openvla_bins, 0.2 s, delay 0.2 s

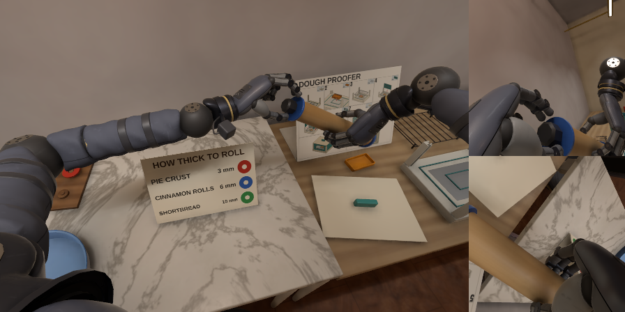R 282 -83 630, -45 -26 85, -27 95 14, 41, tips 15 18 124, 21 74 125, 4 74 125, -12 75 122, -27 73 109. L 128 -122 535, 85 21 49, -37 89 26, 42, tips 14 -19 125, 23 -75 125, 6 -76 125, -10 -40 66, -22 -39 59. Base. Camera 660, 0 -64 -77

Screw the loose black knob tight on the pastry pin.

128 128 128 128 128 128 71 128 128 128 128 128 128 128 128 128 128 128 128 128 128 128 128 128 128 57 110 85 111 128 128 128 128 128 128 128 128 128 128 128 128 128 128 128 128 128 128
